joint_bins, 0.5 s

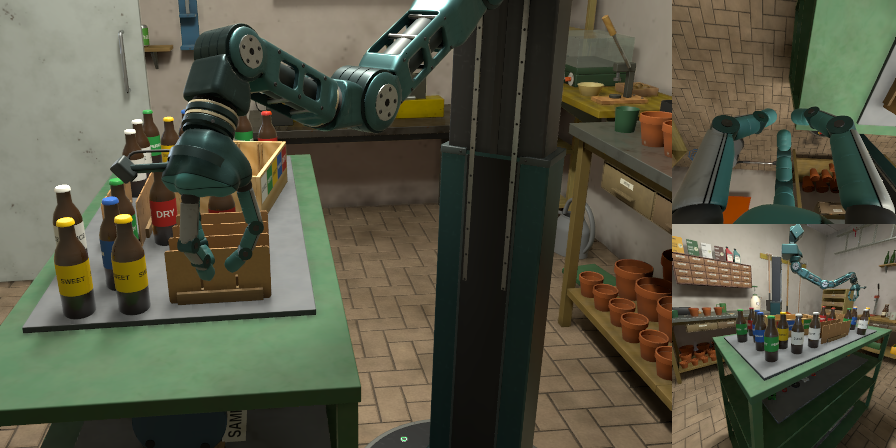R joints 6 56 61 13 -79 162, 697 -41 1090, 0 0 -100, -97 -24 0, 21, tips 0 -19 153, 16 9 152, -16 9 152. Torso joints 761. Base. Camera 1231 502 1422, -77 -53 -36, -56 83 -1

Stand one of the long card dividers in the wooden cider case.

128 129 126 128 129 127 38 128 128 128 128 128 128 128 128 128 128 130 128 83
